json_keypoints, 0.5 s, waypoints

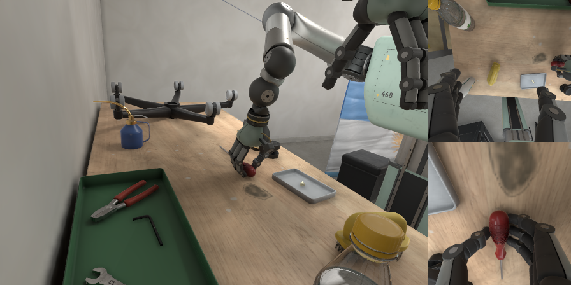R 542 -125 22, 0 -15 -99, 100 3 -1, 27, tips 0 -23 144, 23 20 146, 0 22 146, -23 17 146. L 549 198 310, 0 0 -100, 0 -100 0, 126, tips 0 76 145, 23 -74 147, 0 -74 147, -23 -74 147. Camera 893 467 344, -35 -87 -35, -93 35 7
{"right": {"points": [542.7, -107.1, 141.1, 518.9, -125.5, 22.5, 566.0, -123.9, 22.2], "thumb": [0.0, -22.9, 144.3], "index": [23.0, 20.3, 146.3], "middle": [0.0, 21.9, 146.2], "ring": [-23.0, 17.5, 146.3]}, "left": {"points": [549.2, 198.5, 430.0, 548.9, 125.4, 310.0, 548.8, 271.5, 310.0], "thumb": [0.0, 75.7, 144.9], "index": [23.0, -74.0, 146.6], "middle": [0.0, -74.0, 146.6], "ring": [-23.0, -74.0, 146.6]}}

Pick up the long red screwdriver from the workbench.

{"right": {"points": [542.6, -107.0, 182.9, 526.7, -125.0, 64.3, 558.2, -123.9, 64.1], "thumb": [0.0, 3.0, 133.1], "index": [23.0, 4.5, 141.1], "middle": [0.0, 8.2, 142.0], "ring": [-23.0, 2.7, 141.2]}, "left": {"points": [548.9, 198.5, 430.1, 548.8, 125.4, 310.1, 548.7, 271.5, 310.1]}}
